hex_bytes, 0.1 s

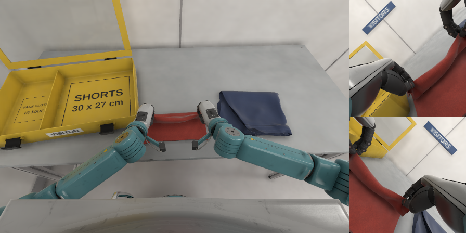R 106 533 340, -6 91 41, -14 -42 90, 0, tips 17 44 122, 20 58 126, 4 53 123. L -95 535 330, 3 91 42, -6 42 -91, 0, tips 18 -45 122, 20 -58 126, 3 -51 123. Base. Head 0 58. Camera 603, 0 85 53, 100 0 0

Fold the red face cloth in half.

80C78E8297CC804803FFF80080080080080080080080080080D87782882D7FD801FFF800800800800800800800800800800800800800800
